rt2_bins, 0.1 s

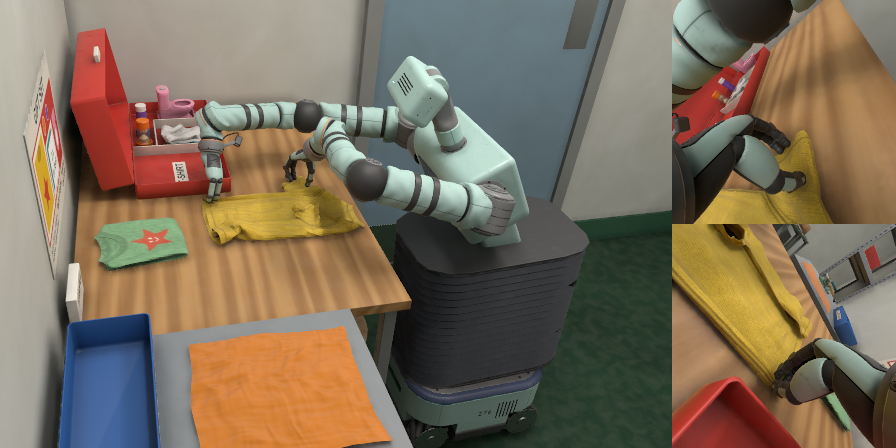R 764 -127 797, 19 0 -98, 1 100 0, 0, tips 13 36 103, 18 47 105, 3 47 104. L 514 -181 798, 0 0 -100, -59 80 0, 37, tips 13 -15 104, 18 -64 105, 3 -65 105. Base. Camera 917 1317 1671, -27 -79 -55, -96 28 7

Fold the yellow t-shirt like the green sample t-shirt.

0 128 128 128 128 128 128 255 128 128 128 128 128 128 128 128 128 128 128 128 128 128 128 137 128 128 128 128 128 128 128 128 128 128 128 128
